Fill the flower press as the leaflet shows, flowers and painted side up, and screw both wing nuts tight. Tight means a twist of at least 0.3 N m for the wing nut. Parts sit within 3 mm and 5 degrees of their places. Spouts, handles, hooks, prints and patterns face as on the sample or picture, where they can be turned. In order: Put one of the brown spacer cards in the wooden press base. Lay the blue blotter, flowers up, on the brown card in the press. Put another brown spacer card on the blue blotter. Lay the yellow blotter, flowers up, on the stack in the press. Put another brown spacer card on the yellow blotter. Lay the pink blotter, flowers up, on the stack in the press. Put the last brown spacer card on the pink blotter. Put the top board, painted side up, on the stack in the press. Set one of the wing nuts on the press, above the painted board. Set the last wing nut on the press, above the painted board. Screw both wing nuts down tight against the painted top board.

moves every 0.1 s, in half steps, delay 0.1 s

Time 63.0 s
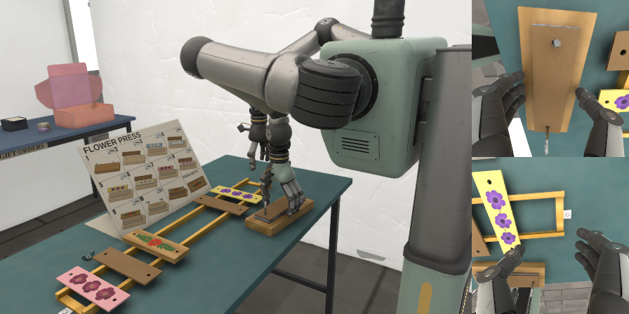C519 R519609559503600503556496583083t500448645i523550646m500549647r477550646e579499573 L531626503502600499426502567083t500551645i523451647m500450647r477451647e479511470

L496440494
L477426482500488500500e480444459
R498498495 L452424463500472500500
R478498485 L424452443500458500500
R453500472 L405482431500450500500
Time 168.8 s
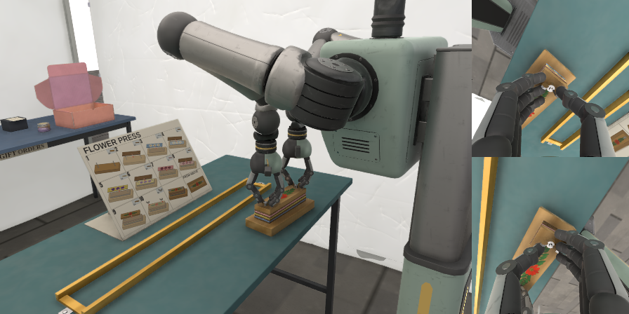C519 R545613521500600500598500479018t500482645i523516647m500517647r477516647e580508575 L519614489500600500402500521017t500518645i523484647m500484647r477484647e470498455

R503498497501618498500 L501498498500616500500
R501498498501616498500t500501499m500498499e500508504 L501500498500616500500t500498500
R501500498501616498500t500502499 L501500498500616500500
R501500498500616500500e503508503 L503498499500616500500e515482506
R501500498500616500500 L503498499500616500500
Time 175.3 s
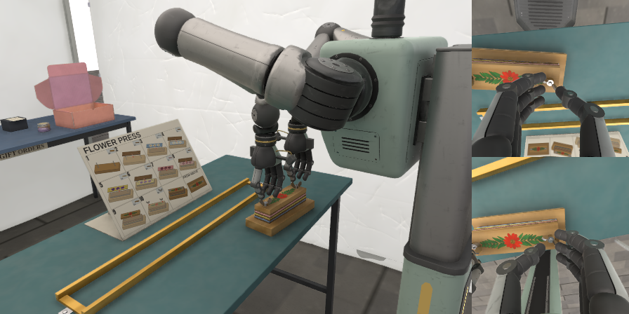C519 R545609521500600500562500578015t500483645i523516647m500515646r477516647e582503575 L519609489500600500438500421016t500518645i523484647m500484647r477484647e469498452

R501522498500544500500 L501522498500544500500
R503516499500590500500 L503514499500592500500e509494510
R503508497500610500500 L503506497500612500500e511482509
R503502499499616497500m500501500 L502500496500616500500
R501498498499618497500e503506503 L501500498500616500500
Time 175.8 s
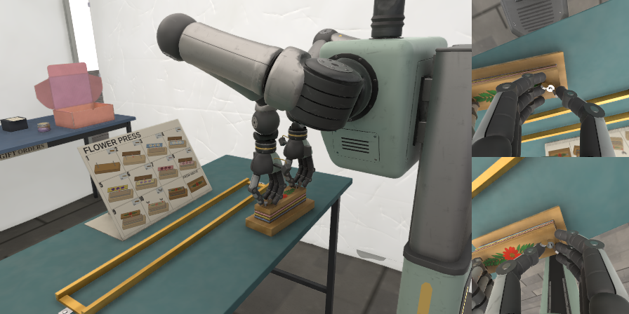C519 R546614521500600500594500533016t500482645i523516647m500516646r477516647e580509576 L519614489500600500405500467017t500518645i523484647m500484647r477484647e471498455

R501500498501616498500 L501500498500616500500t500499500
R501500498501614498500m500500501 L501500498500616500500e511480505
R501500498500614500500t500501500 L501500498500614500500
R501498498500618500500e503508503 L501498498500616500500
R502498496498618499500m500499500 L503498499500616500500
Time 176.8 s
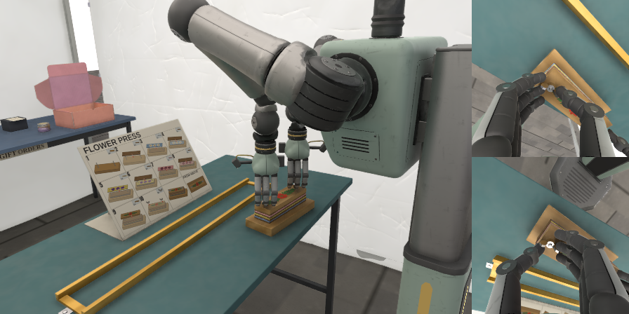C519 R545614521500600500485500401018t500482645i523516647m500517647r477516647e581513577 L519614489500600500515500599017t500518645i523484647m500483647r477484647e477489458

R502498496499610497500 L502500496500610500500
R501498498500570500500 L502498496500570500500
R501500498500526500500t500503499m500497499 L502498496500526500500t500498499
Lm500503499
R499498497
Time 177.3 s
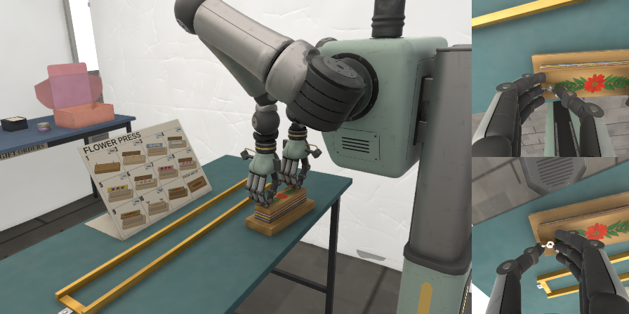C519 R546614521500600500423500437018t500481646i523516647m500517647r477516647e581515578 L519614489500600500578500563018t500518645i523484647m500482647r477484647e480486459

R499498497501494503500e499492497 L502498496500492500500t500499499i500499500m500502499r500499500
R499494497501454503500m500496499e499488497 L502496496500452500500t500503499i500496500m500499499r500496500
R499490497501410503500 L502490494500408500500m500498499
R501486498502388501500m500496499 L502484496502388501500t500504500m500497500e486506488
R502482496502384501500t500499500m500500499 L501484498502386501500t500502500e488502487
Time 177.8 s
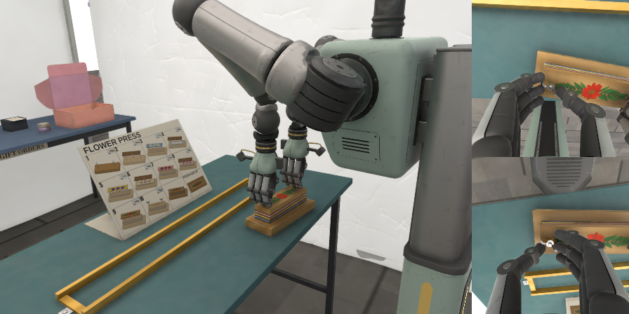C519 R545613521500600500449500414014t500483645i523516647m500515646r477516647e581513577 L519613489500600500551500586019t500520645i523481647m500483646r477482647e478487458

R502480496502384501500m500502500 L501482498500384500500e488504487
R503482497502384501500 L501482498500382500500e486506488
R503488499500386500500 L503488499502386501500e487510490
R501492498500384500500 L503492499502384501500e488514493
R501496498501384503500 L501496498500384500500e487516495
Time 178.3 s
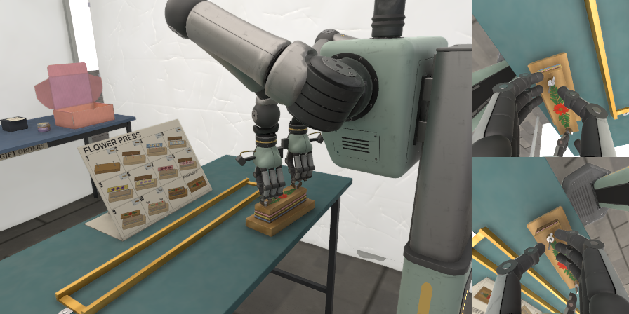C519 R546609520500600500560500420015t500483645i523516647m500515646r477516647e582508576 L519609489500600500440500580023t500521645i523480647m500481646r477480647e474489454

R501498498501384503500 L501498498500384500500
R501498498502384501500e497490497 L503500499500384500500
R501498498502382501500 L501500498500382500500e491516496
R501498498502384501500 L501498498502384501500
R503500499502384501500e500492500 L501498498502384501500
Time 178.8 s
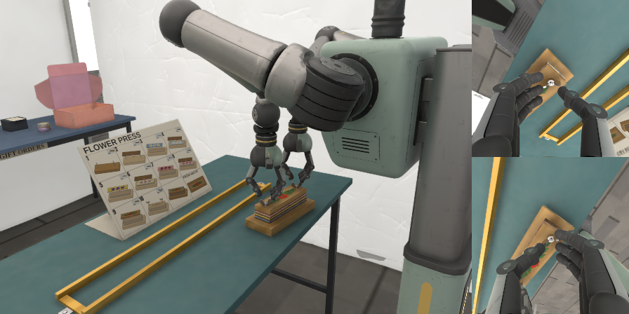C519 R545608521500600500600500505015t500482645i523516647m500516646r477516647e582506576 L519609489500600500400500495023t500521645i523480647m500481646r477480647e472493453

R501500498499386502500 L501500498500386500500
R501504498499392502500 L501506498500392500500e491520501
R500516500502432501500 L501518498500432500500
R501524498502482501500 L502530496
R503522499500546500500 L501532498500496500500
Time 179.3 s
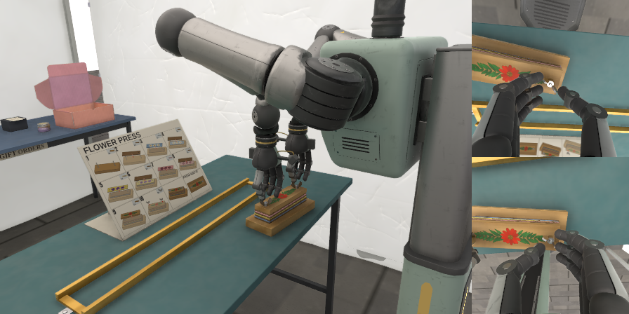C519 R545610521500600500555500583015t500482645i523516647m500516646r477516647e581505575 L519610489500600500445500416023t500521645i523480647m500481646r477480647e469498453

R503518499498594499500e500518504 L501526498
R501510498498614499500 L501516498
R501504498501618498500 L502510496
R501500498501620498500 L502510496
R501500498498620499500m500499501e504508502 Lm500498501r500498501
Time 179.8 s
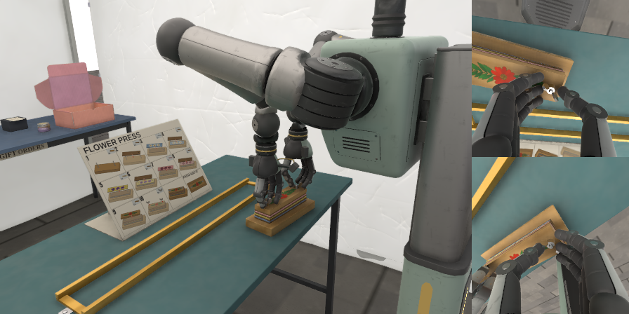C519 R546614520500600500598500522017t500481645i523516647m500516646r477516647e580510576 L519615490500600501447501415022t500521645i523481646m500482646r477482646e469502455

R501500498498620499500t500502500 Li500498501
R501500498499620497500 Lm500497501r500497501
R501500498499620497500
R501500498500618500500e503506503 Li500497502m500496502r500496502
R501500498500618500500m500498499
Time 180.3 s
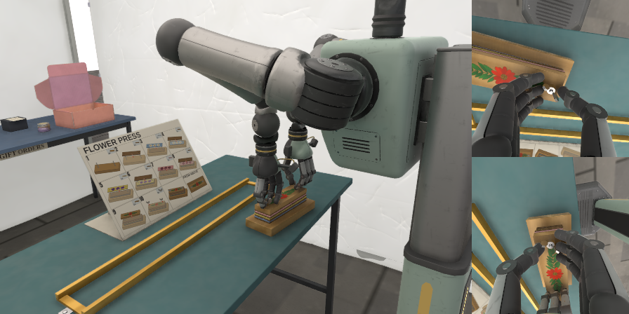C519 R546614521500600500554500416018t500481645i523516647m500517647r477516647e581513577 L519616490501600501447501415022t500521645i523481646m500482646r477482646e469502455

R499498497498612499500t500502499 Lm500495502r500495502
R499500497498588499500t500503499 Li500497502
R501500498500556500500 Li500496502
R499498497500528500500 Lm500495502r500495502
hold
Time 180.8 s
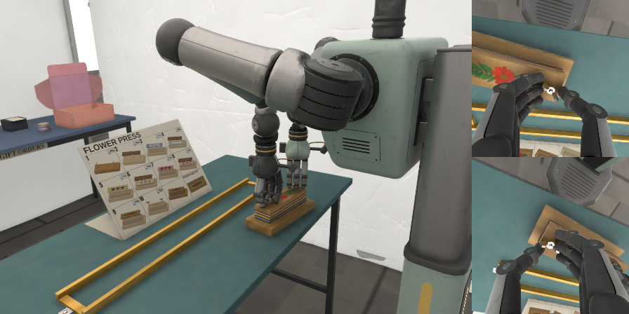C519 R546614521499600500481500402018t500482645i523516647m500517647r477516647e581515578 L519615490501600501447501415023t500521645i523481646m500481646r477481646e469502454

Rt500503499m500497499
Li500496502m500494502r500494502
R499498497500502500500e498494499
R499498497500516500500t500504499e498494499
R501500498500528500500 Li500496502
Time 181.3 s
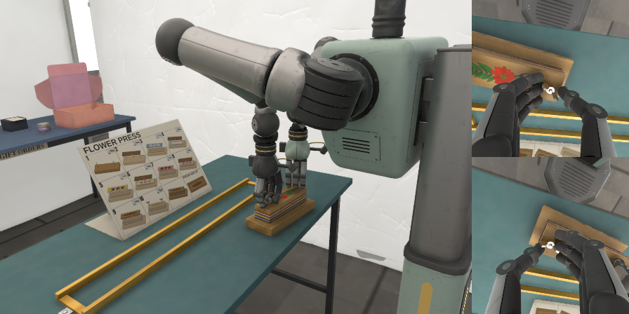C519 R546614520500600500473500404017t500481645i523516647m500517647r477516647e581514577 L519615489501600501447501415023t500521645i523480646m500481646r477481646e469502454

R501500498500520500500m500497499 Lm500494502r500494502
R499498497500508500500t500504498 L502512496
Rt500505498m500496498
Li500495502
R501500498500504500500m500495498
R501498498500512500500 Lm500493502r500493502
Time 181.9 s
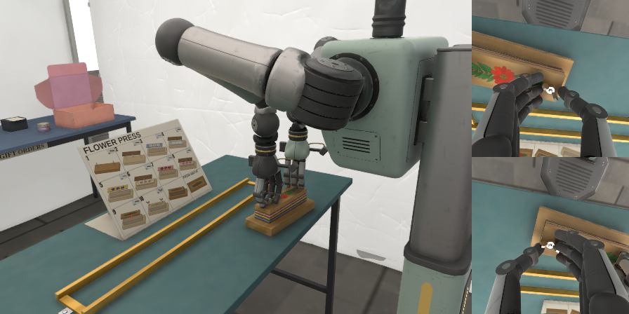C519 R546614520500600500465500406018t500481645i523516647m500517647r477516647e581515577 L519615489501600501447501415023t500521645i523480646m500481646r477481646e468502454

R501498498500518500500t500506498
R499498497500514500500
R499498497
Rt500507498m500493498
hold
R498498499500504500500t500505498i500503500m500495499r500502500 L502510496
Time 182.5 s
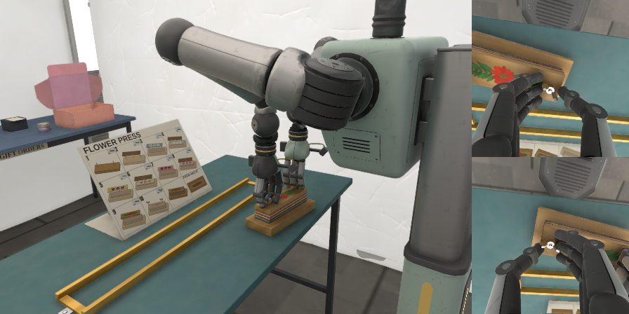C519 R546614520500600500459500409020t500481645i523516647m500518647r477516647e581515577 L519615489501600501447501415024t500521645i523480647m500480647r477480647e468502454

R498498499500488500500t500501498i500506500m500499499r500506500 L503504497
R498498499499472502500t500497498i500509500m500503499r500509500 L503498497
R498496499499478502500t500494498i500508500m500506498r500508499 L503494499
Rt500493499m500507499 L503492499i500498501m500497501r500498501
R501502498t500494501m500506500r500503500 Li500502499m500503499r500503499
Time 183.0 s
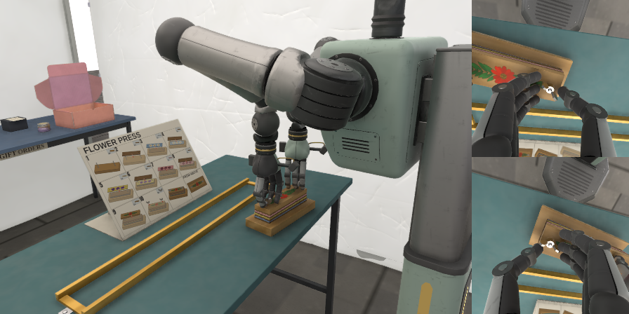C519 R545614520500600500474499404026t500478643i523524647m500521645r477524647e582515578 L519615489501600500447500415029t500521645i523476648m500475648r477475648e469501454

R502508496m500504501 L502496496i500504498m500505498r500505498
R503510497 Lm500505498
R503510499m500501501 Lr500503499
R501508498
R501508498 Lm500501500
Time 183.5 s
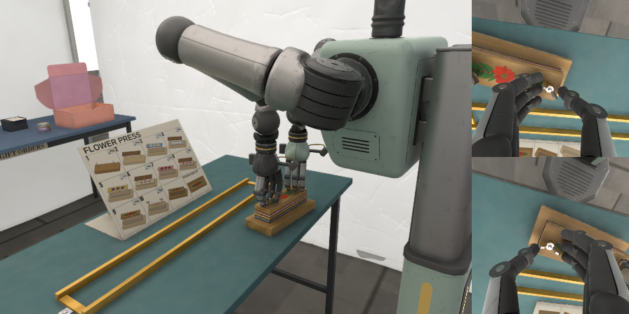C519 R546615520500600499473499404035t500473644i523525646m500526646r477525646e581516578 L519614489500600500447500415025t500521645i523480647m500479646r477479647e469501454

hold
R502508501
Ri500502501
Rr500502501
Rm500501501
Ri500503501
L500498500500508500500t500499500i500502500m500501500r500502500
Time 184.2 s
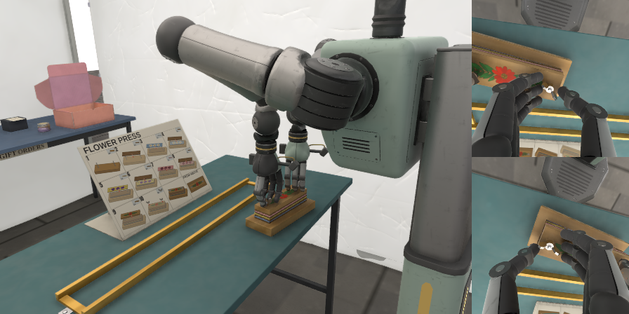C519 R545616520499600499473499404035t500473645i523525646m500526646r477525646e582517578 L519614489500600500447500415024t500521645i523480647m500480646r477480647e469501454

L499500502500550500500i500501500r500501500
Rr500503501 L497502501500594500500t500493498i500504499m500504499r500504499e510484506
L498500499500614500500t500500501i500501500m500501500r500501500
L500498500500618500500t500499500
Ri500504502 L502498501500620500500t500490497i500505499m500506499r500505499e513480505
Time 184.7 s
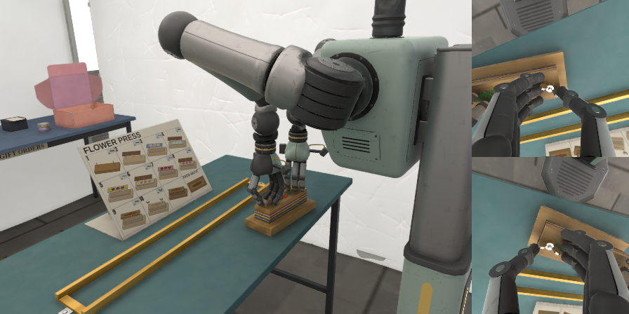C519 R545616520499600499473498404035t500473645i523525646m500526646r477525646e582516578 L519614489500600500405500468022t500520645i523482646m500481646r477482646e471497455

L501500498500618500500t500480492i500510497m500511497r500510497
L503500499500618500500t500479490i500511496m500512496r500511496e513480505
Rm500501501r500504501 L503498499500618500500t500482492i500509497m500512496r500509497
L503498499498618499500t500490497i500503500m500508498r500503500
L502498501500618500500t500498500i500499501m500505499r500499501e515480506
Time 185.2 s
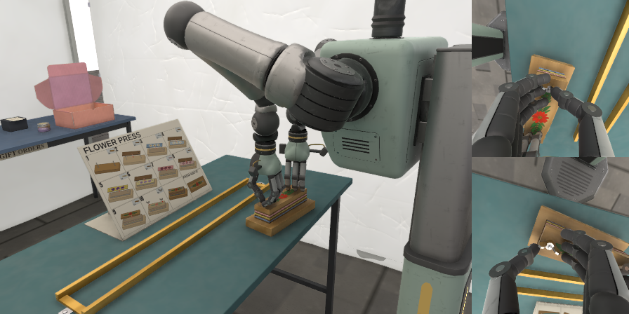C519 R545615520500600499473499404035t500473645i523525646m500526646r477526646e582516578 L519614489500600500429500570001t500506639i523493643m500487645r477493643e474492457

Rm500501501 L504498500500618500500t500502502i500497502m500504499r500497502
Ri500505501 L504498500498614499500t500504503i500497502r500497502
L503498499498588499500t500505503i500497502m500503500r500497502e513486505
L503500499500556500500m500502500
L504500500500528500500t500505503i500498501r500498501
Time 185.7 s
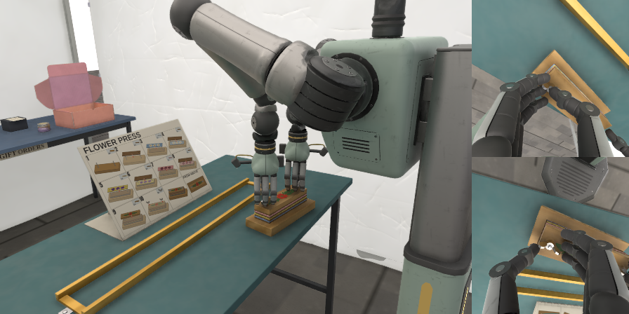C519 R545615520500600499473499404035t500473645i523526646m500526647r477526647e582516578 L518614489500600500515500599004t500508642i523490645m500486646r477490645e478487458

Lt500506503m500501500
Ri500505502 L504502500i500498500r500498500
hold
L504502500500502500500t500506502i500499500r500499500
L504502500500514500500
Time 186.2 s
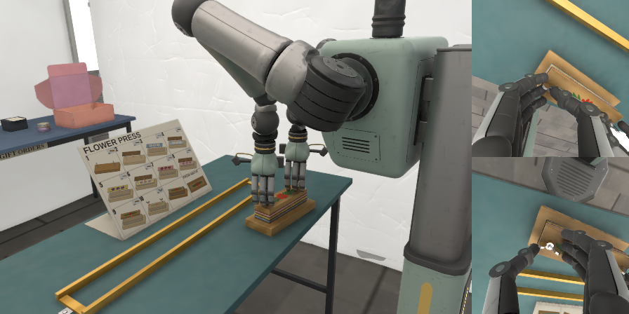C519 R545615520500600499473499404035t500473645i523526647m500526647r477526647e582516578 L518614489500600500523500597005t500508642i523488646m500486647r477488646e478487458

Rm500502501r500502501 L504502500500526500500
L504502500500520500500
Lm500501499
L506502500501502498500
hold
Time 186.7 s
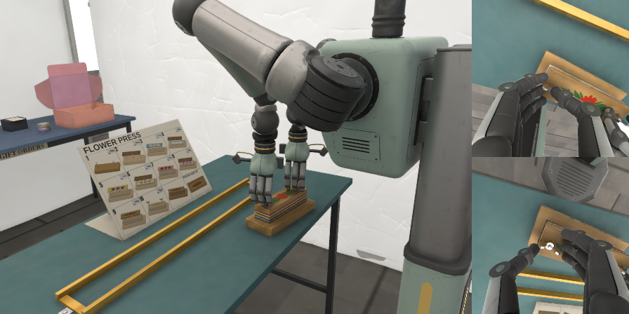C519 R546615520500600499473499404035t500473645i523526647m500526647r477527647e582516578 L518614489500600500535500594007t500509642i523487646m500484647r477488646e478487458

hold
Ri500506501 L506502500500516500500
L506502500500530500500
L506502500500524500500t500506502
Lm500505499
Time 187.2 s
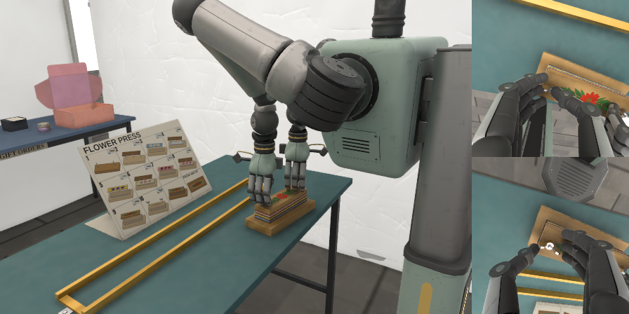C519 R546615520499600499473499404035t500473645i523526647m500526647r477526647e582516578 L518614489500600500547500588012t500510643i523487646m500481648r477488646e479486458

Li500499501
Rr500501501
L509502499500504500500
Ri500504501 L509502499498516499500
L511502500499528497500
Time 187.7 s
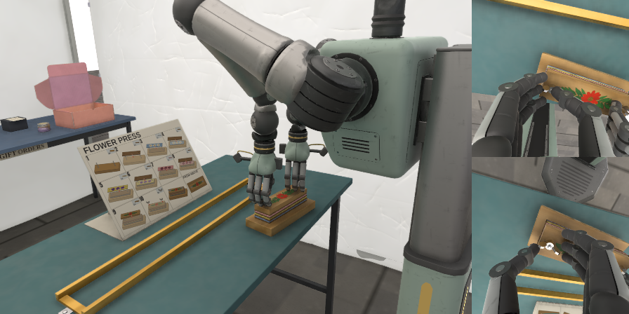C519 R545615520499600499473499404035t500473645i523527647m500526647r477526647e582516578 L518614489499600500551500586013t500511643i523486647m500480648r477488646e479486458

L512502498501522498500
hold
L512502498
Ri500503501
L512502498498492499500e504502506
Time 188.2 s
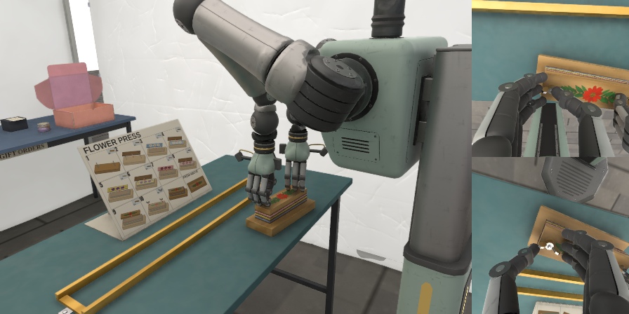C519 R546615520499600499474498404035t500473645i523527647m500526647r477526647e582516578 L518614489499600501560500580014t500511643i523486647m500480648r477488646e479486458

L512502498501454498500e498508504
L512502498501420498500e489514500
Ri500502501m500503501r500501500 L511502500501438498500
L506502500500472500500
hold
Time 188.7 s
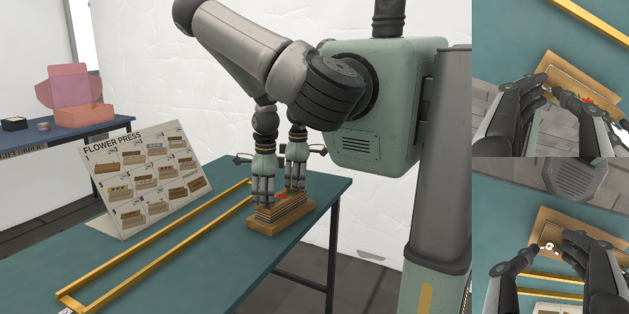C519 R546615520499600499473498404035t500473645i523527647m500526647r477527647e582516578 L519614489500600500523500597012t500514644i523486647m500485647r477488646e478487458

hold
hold
Ri500501501
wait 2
Rr500500501
Ri500500501
hold
Rr500499500
L501498498500504500500
Ri500500501 L503498499500524500500
L503500499500542500500
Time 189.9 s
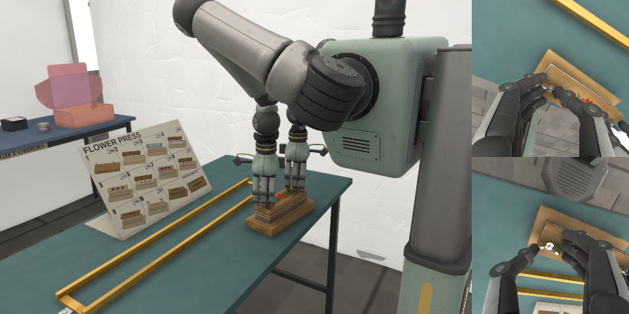C519 R545615520499600498473498404035t500473645i523527647m500526647r477526647e582516578 L519614489500600500523500597013t500515644i523486647m500485647r477488646e478487459

L503500499500546500500
Ri500500501 L501500498500542500500t500499500
L501500498500526500500t500501500i500498499m500501499r500497500
hold
L503500497500506500500
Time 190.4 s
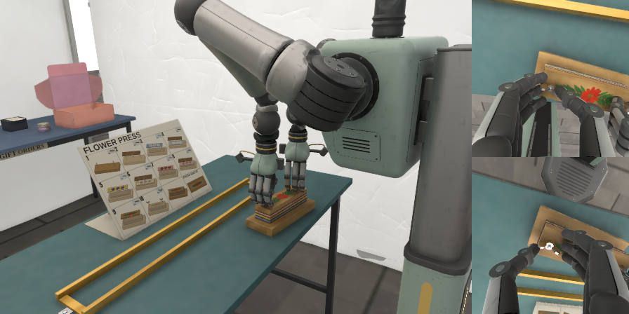C519 R545615520499600498473498404035t500473645i523527647m500526647r477526647e582516578 L519614489500600500553500585018t500518645i523486647m500482648r477487646e479486459

hold
Rt500498501i500501501m500505501r500502500 L503500497500504500500
R502504501t500494501i500505501m500510501r500506500 L503500497500492500500t500505500i500494501m500497500r500494501
R502500501t500491501i500510501m500514500r500511500 L503498497500480500500t500515501i500483501m500486500r500483501e501498498
R500488500t500489500i500515500m500518499r500512500 L503490499500482500500t500523501i500477501m500480500r500477501
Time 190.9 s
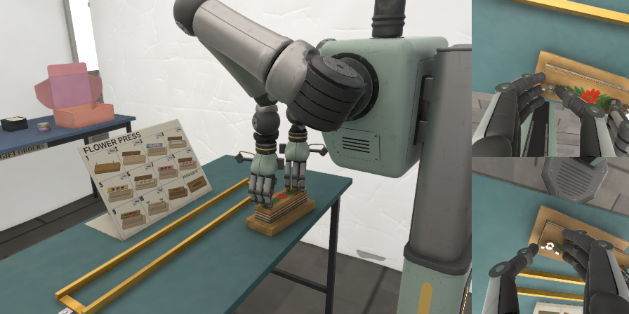C519 R546615520500600499473499404041t500470645i523528647m500529647r477529647e582516578 L519614489500600500547500588021t500520645i523482646m500481647r477482646e479487459

R501476498t500490500i500518500m500518499r500510500e495474491 L501482498500488500500t500521500i500481500m500481499r500481500
R502460496i500509499m500506500r500505500e499450491 L502468496t500513499
R502450496i500501499m500498500e505438489 L502456496
R504440500m500494500e518438492 L498442495m500498500
R510434508i500497500e534450496 L494434489
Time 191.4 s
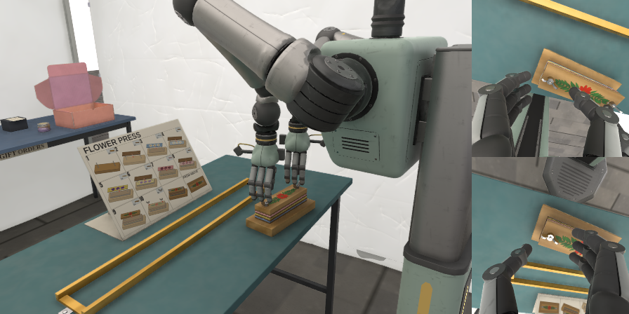C519 R546606520500600500473500404066t500460645i523542647m500543647r477539647e582507576 L519606489500600500540500591063t500541645i523461647m500460646r477461647e480481455

R520430521 L482430475
R530434532e577452507 L471434465
R533446537e577450501 L469446459
R530458532 L472460463
R524468527e552508510 L476470469
